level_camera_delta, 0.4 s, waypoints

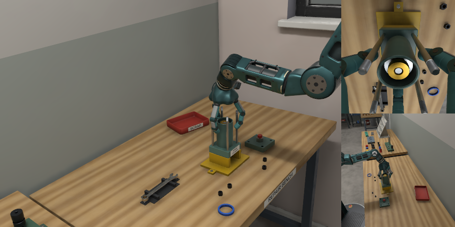R 147 574 1162, 0 100 0, 34 0 -94, 70, tips 0 -43 152, 37 22 152, -38 22 152. Base. Camera 729, -3 41 91, 100 7 0

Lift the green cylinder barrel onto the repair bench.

R500500500500500500487t500507500i495497500m505497500 B500500500
